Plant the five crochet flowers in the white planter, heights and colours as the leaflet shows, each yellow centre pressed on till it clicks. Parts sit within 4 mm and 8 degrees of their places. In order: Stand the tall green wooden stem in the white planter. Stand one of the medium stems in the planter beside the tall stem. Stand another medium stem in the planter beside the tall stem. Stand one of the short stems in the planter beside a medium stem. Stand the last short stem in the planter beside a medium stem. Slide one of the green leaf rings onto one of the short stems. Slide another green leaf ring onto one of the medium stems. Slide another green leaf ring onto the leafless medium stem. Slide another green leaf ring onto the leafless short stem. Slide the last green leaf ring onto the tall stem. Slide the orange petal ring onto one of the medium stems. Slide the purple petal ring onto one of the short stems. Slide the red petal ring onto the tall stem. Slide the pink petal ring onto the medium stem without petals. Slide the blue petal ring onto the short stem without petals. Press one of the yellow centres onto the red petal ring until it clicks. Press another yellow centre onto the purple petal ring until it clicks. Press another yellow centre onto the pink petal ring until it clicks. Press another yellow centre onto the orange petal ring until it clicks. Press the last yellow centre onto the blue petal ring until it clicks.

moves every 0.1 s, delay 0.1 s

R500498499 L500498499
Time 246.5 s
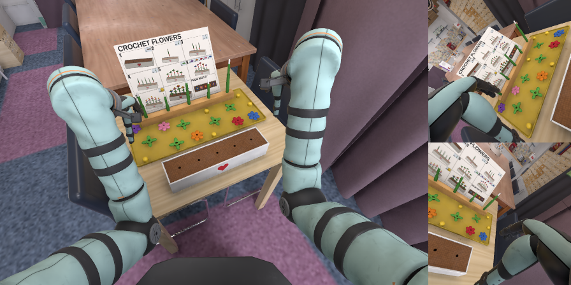C553 R542588351500600500498500600080t513490603i518589604m503589605e549602284 L450595335500600500502500400081t513510603i518411604m503410605e462609271 E499547

Le494501501
Le486503501
Le484504501
hold
hold
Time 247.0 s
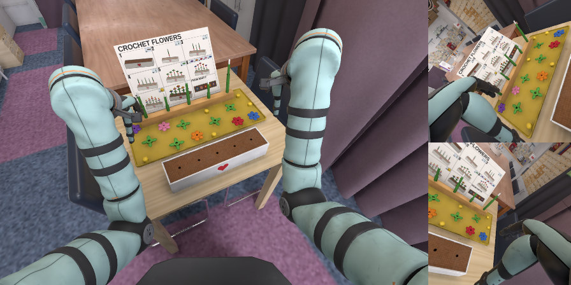C553 R542588352500600500498500600080t513490603i518589604m503589605e550602284 L450595335500600500502500400081t513510603i518411604m503410605e458610271 E499547

hold
B500499501
B504494507
B510485518
B517475530
B523465541
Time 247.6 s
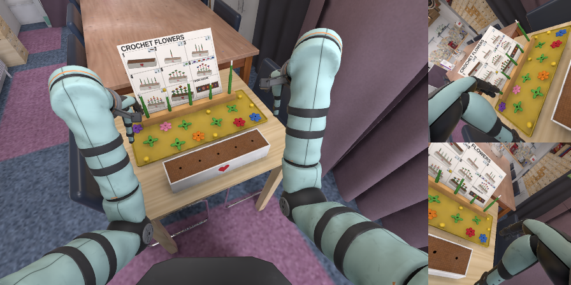C552 R542588352500600500498500600080t513490603i518589604m503589605e551602286 L451595336500600500502500400081t513510603i518411604m503410605e459611273 E499547

B528457551
B533453557
B535450560
B535450561
B534452559
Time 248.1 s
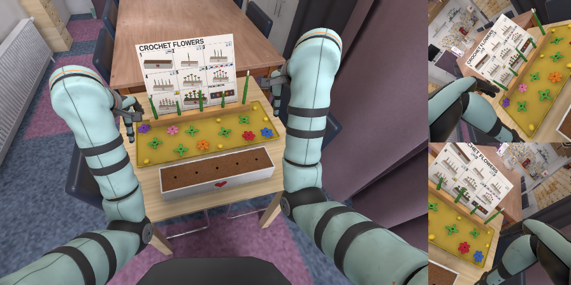C553 R541588352500600500498500600080t513490603i518589604m503589605e549602285 L450595335500600500502500400081t513510603i518411604m503410605e457610272 E499547

B531456554
L498499498 B525462546
B519470536
B513480523
B506490511
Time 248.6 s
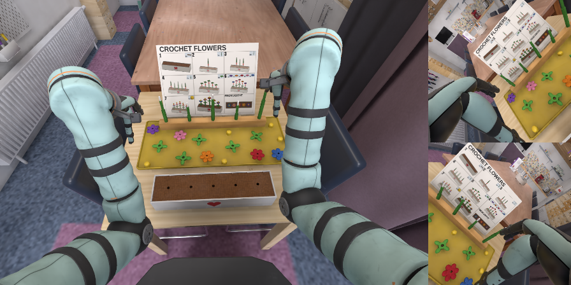C553 R541589351500600500498500600080t513490603i518589604m503589605e548602283 L449595334500600500502500400081t513510603i518411604m503410605e456610270 E499547

R496497497
hold
hold
hold
hold
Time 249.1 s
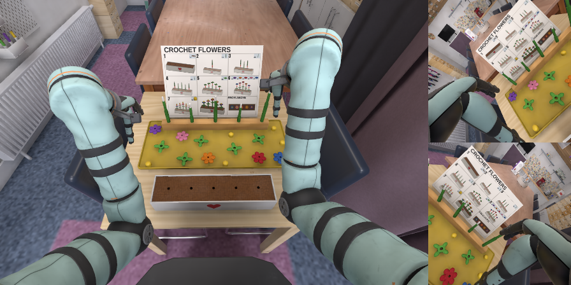C553 R542588351500600500498500600080t513490603i518589604m503589605e550602285 L450595335500600500502500400081t513510603i518411604m503410605e459611271 E499547

hold
hold
hold
hold
R498494501502499500500
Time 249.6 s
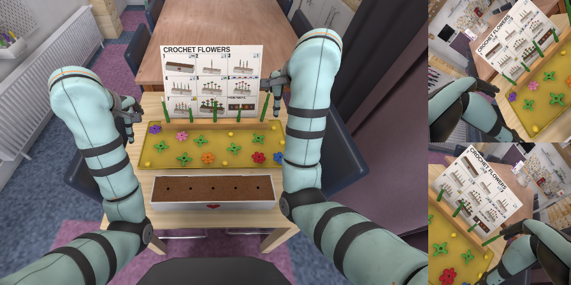C553 R542588351500600500498500600080t513490603i518589604m503589605e549602284 L450595335500600500502500400081t513510603i518411604m503410605e458610271 E499547

R494486506506498501500e514496507
R489477510510496501500e525492512
R483470511513494502500e532487515
R477467510515491502500e540482516
R472470506514489502500e549476516
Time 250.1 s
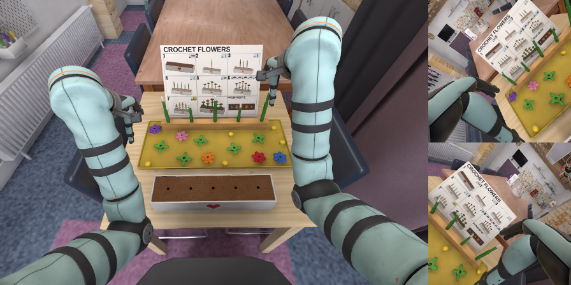C553 R536579356499599513493486599080t513490603i518589604m503589605e558598289 L450595335500600500502500400081t513510603i518411604m503410605e458610271 E499547

R472479502511487503500e555470515
R476491498506486504500e558464511
R485504494501488504500e560458505
R497516492496491504500e559453498
R511524491490495506500e557451490
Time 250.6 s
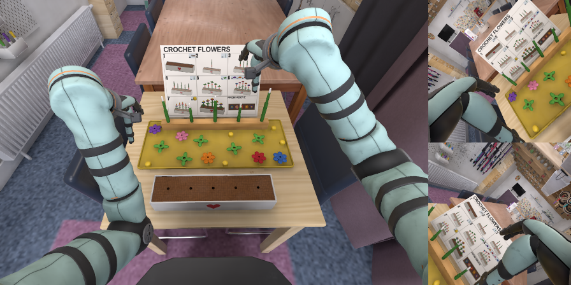C553 R523572358491596528473470592080t513490603i518589604m503589605e587580296 L450595335500600500502500400081t513510603i518411604m503410605e458610271 E499547

R526527490487501507500e552451483
R537527490485506509500e546454478
R542524491485509510500e539459475
R544518492487511510500e532463474
R541511493489512510500e525469475
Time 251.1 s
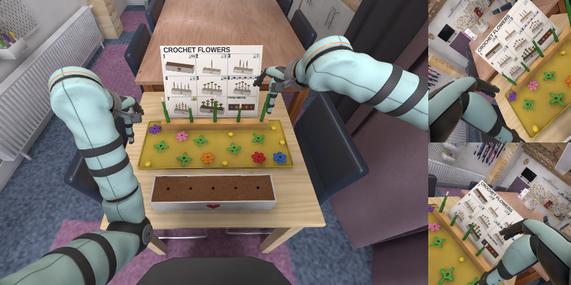C553 R537587353478597507480488597080t513490603i518589604m503590605e614555286 L450595335500600500502500400081t513510603i518411604m503410605e457611271 E499547

R534506493492511509500e517478479
R523503495495508506500e511486485
R512501497497505503500e504492494
hold
hold
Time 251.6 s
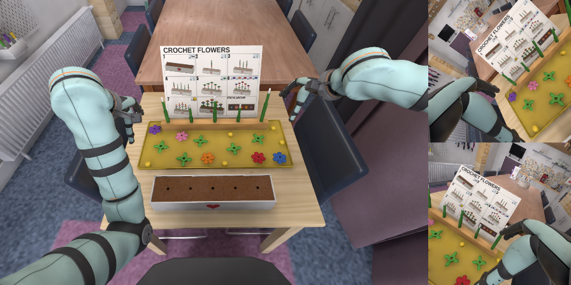C553 R553592350465594499498500600080t513490603i518589604m503590605e623544276 L450595335500600500502500400081t513510603i518411604m503410605e457611271 E499547

hold
hold
hold
R499498498
R498497498
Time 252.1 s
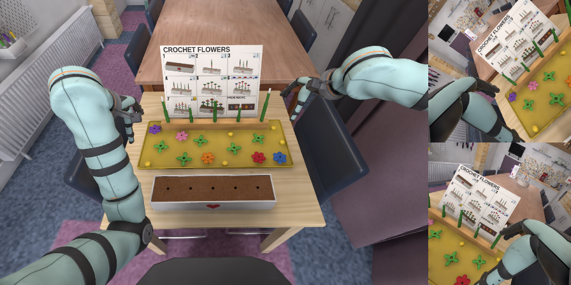C553 R553592350466594499498500600080t513490603i518589604m503590605e623544276 L450595335500600500502500400081t513510603i518411604m503410605e457610271 E499547

R498497498
hold
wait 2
L501496501501501500500
L505489506504502500500
L512479512509504499500e481496511
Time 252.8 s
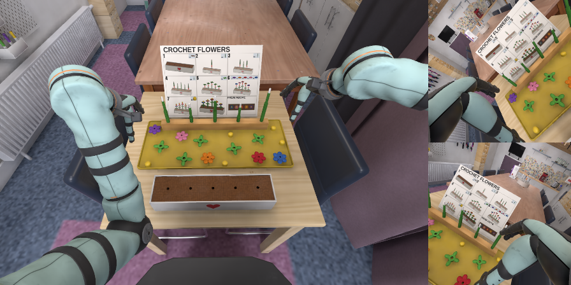C553 R553591350466594499498500600080t513490603i518589604m503590605e623544276 L451594336500600501501501400081t513510603i518411604m503410605e457610271 E499547

R499498499 L520469517513506499500e470493516
L527464519515509499500e463488520
L535463517516513498500e455483522
L541467512514515497500e448477523
L542476506510517497500e443469523
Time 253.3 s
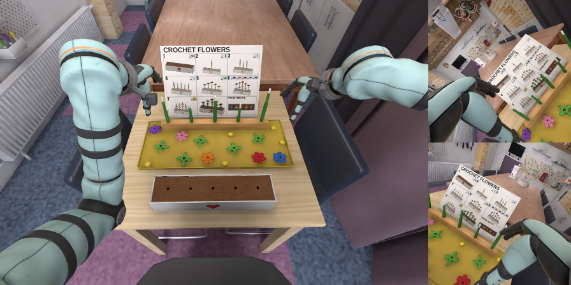C553 R553591350466594499498500600080t513490603i518589604m503590605e623544276 L466577346503597526484526405081t513510603i518411604m503410605e442605280 E499547

L537489501505516497500e440461519
L527504498499514497500e439455513
L513516497494510497500e440449507
L495524497489504496500e443446499
L478527499486498494500e447445491
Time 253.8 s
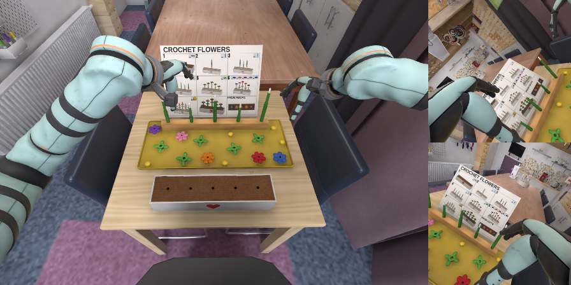C553 R553591350466594499498500600080t513490603i518589604m503590605e623544276 L481579347512596525464527411081t513510603i518411604m503410605e411582290 E499547

L465525500484493492500e452446484
L455521501485488491500e459450479
L450514502487485490500e467456476
L451508502489484490500e473463475
L457503502492485491500e480470478
